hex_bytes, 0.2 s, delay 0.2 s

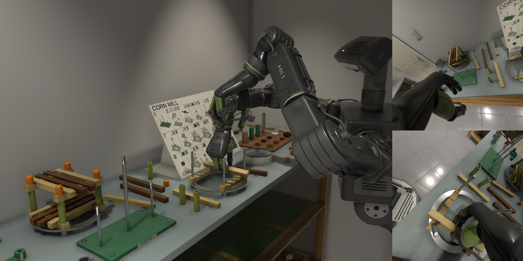R 101 487 1293, 24 92 31, -53 39 -75, 14, tips 16 31 124, 24 60 126, 6 60 125, -10 43 56, -22 42 51. L 84 237 946, 1 100 -1, 98 -1 -19, 33, tips 15 -23 125, 24 -71 125, 6 -71 125, -10 -40 66, -22 -39 59. Base. Camera 545, -1 26 97, 100 2 0

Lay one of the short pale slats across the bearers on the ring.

7F980B819800800800FF3800800800800800800800800800800800800800800800800800800800800800A7E800800800800800800800800800800800800800800800800800800
